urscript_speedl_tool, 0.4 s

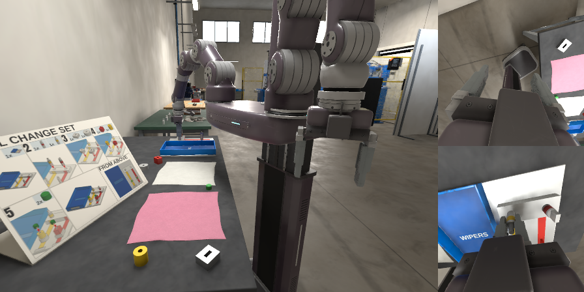R -249 322 1307, -1 100 1, -6 -1 100, 19. L 207 166 370, 0 100 -1, -93 0 36, 94. Base. Camera 1236, 0 29 96, 100 -1 0

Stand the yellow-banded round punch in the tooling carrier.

speedl(in_tool([-0.001, 0.000, 0.034, 0.00, 0.00, 0.00]), a=5) # right
rq_move(255) # right
speedl(in_tool([0.000, 0.000, 0.000, 0.00, 0.00, 0.00]), a=5) # left
rq_move(0) # left
set_base([0.000, 0.000, 0.000])
